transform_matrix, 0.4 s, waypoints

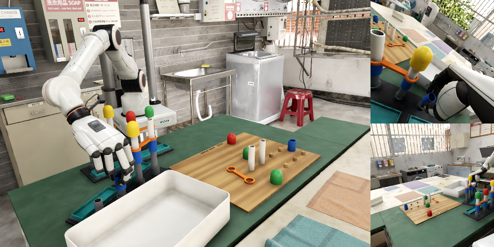R 720 -297 917, 3 8 -100, 91 42 6, 22, tips 21 43 177, 34 86 178, 9 86 178, -14 61 81, -31 59 73. Base. Camera 1417 -451 1317, -82 46 -34, 50 86 -6
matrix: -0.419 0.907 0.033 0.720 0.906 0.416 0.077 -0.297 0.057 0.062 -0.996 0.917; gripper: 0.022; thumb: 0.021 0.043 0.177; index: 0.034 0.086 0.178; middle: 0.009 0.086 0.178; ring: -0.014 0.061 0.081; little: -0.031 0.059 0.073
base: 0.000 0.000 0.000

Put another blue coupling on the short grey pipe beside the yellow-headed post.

matrix: -0.419 0.907 0.035 0.720 0.907 0.415 0.076 -0.297 0.054 0.063 -0.997 0.910; gripper: 0.006; thumb: 0.022 0.052 0.174; index: 0.033 0.083 0.177; middle: 0.009 0.084 0.177; ring: -0.015 0.060 0.081; little: -0.030 0.059 0.073
